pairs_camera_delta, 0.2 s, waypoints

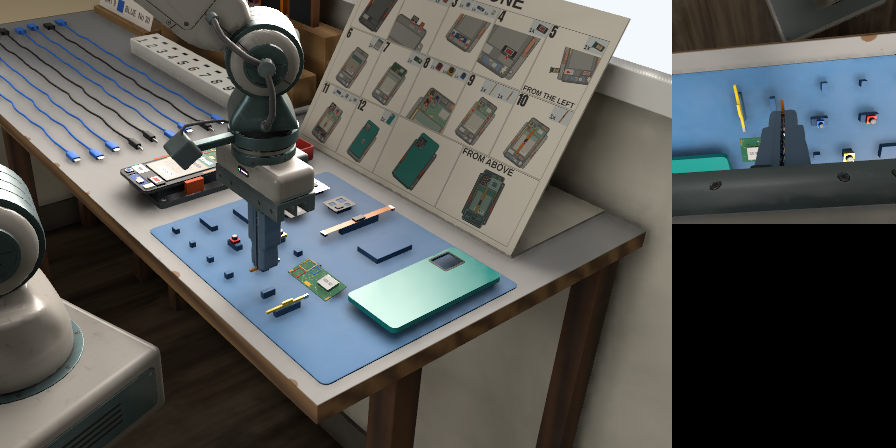R -76 33 856, -4 86 51, -63 -42 66, 2. Camera 509, 3 -86 -50

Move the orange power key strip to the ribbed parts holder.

position x=+3 y=+11 z=-6 rotation rx=-0.3 ry=+0.1 rz=-0.2 grip=-2
